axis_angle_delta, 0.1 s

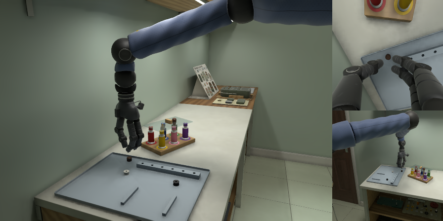R 879 -478 75, 2 -1 -100, -92 38 -2, 21, tips 0 -23 177, 15 21 178, -15 21 178. Base. Camera 408 299 450, 36 -90 -26, -93 -37 -1

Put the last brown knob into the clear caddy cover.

position: 0.0 0.0 -0.3; rotation: 0.97 -0.25 -0.06 0.1; gripper: 2.2; thumb: 0.0 -0.1 0.0; index: 0.0 0.0 0.0; middle: 0.0 0.0 0.0
base: 0.0 0.0 0.0
